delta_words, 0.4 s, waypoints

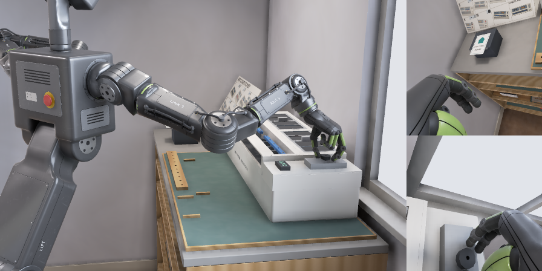R 363 442 1424, 0 100 -2, 93 0 -37, 31, tips 16 24 124, 24 70 125, 6 70 125, -9 40 59, -22 40 53. L -388 389 1974, 0 100 1, -60 1 -80, 47, tips 15 -16 125, 24 -78 126, 6 -78 126, -10 -40 66, -21 -39 59. Base. Camera 639, 0 26 97, 100 -1 0

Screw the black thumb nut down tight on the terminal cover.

R away 4 ccw 49 open 2t499498500i500501500m500501500r500500503l501498503 L right 1 down 1 away 1 tipaway 0 close 1t500500500i500499500m500499500r500500500l500500500 B500500500
